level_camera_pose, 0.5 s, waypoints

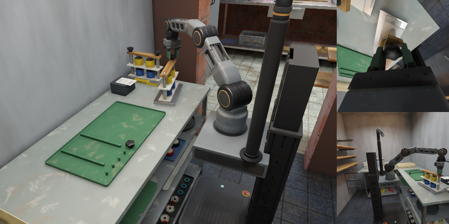R 13 551 1475, 0 100 -1, 94 0 34, 40. Base. Camera 1575, -1 55 84, 100 2 0
R503638619500600499594500534040 B500500500

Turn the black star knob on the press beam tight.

R503638619500600500573500432035
